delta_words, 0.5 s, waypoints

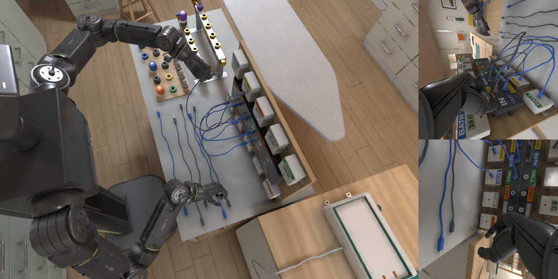R 52 921 155, 56 67 -49, 67 -1 74, 12, tips 13 21 104, 13 56 105, 5 36 63, -8 34 55, -18 33 50. L 2 768 617, 70 68 24, -32 0 95, 0, tips 15 -32 105, 13 -51 106, 5 -38 52, -8 -36 47, -18 -35 43. Base. Camera 1046, 0 92 40, 100 0 0

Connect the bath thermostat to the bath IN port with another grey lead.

R right 10 down 64 near 28 tipnear 1 cw 14 open 1t500499500i501500500r500500500l501500499 L right 56 up 17 near 5 tipaway 0 close 1t499478490i504521491m500500500r500500500l500500500 B500500500
